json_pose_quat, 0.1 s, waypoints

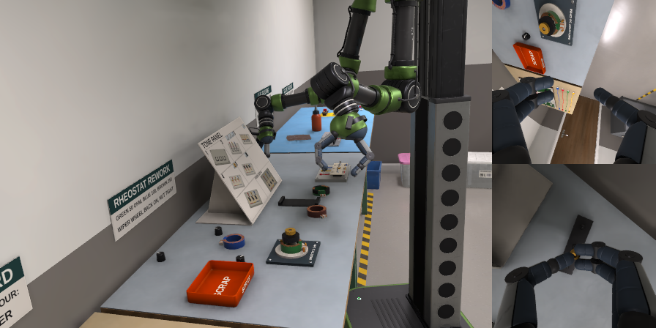R 540 -210 57, 30 2 -95, 39 -92 10, 0, tips 0 -9 129, 12 9 131, -12 7 130. L 345 557 230, 31 39 -87, -94 24 -23, 56, tips 0 37 134, 12 -36 136, -12 -36 136. Base. Camera 535 1616 572, 3 -96 -28, -100 -1 -9
{"right": {"position": [0.540, -0.210, 0.057], "rotation": [0.019, 0.967, 0.204, 0.151], "gripper": 0.000, "thumb": [0.000, -0.009, 0.129], "index": [0.012, 0.009, 0.131], "middle": [-0.012, 0.007, 0.130]}, "left": {"position": [0.345, 0.557, 0.230], "rotation": [0.252, -0.613, 0.747, 0.054], "gripper": 0.056, "thumb": [0.000, 0.037, 0.134], "index": [0.012, -0.036, 0.136], "middle": [-0.012, -0.036, 0.136]}, "base": [0.000, 0.000, 0.000]}

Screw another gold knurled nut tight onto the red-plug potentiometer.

{"right": {"position": [0.515, -0.192, 0.076], "rotation": [0.075, 0.879, 0.427, 0.197], "thumb": [0.000, -0.005, 0.127], "index": [0.012, 0.004, 0.128], "middle": [-0.012, 0.005, 0.129]}, "left": {"position": [0.345, 0.557, 0.229], "rotation": [0.253, -0.613, 0.746, 0.054], "gripper": 0.054, "thumb": [0.000, 0.036, 0.134]}}
